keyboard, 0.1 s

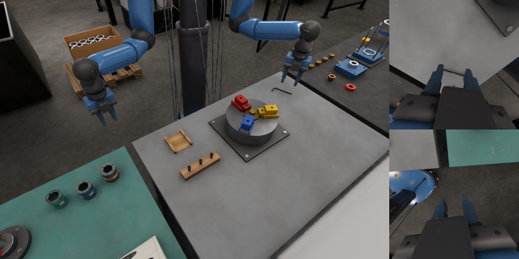R -338 602 562, -1 100 0, -76 0 -64, 34. L 426 597 792, 0 100 0, -89 0 45, 46. Base. Camera 715, -1 76 65, 100 1 0

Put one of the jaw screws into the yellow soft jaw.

R> d23 s7 q2
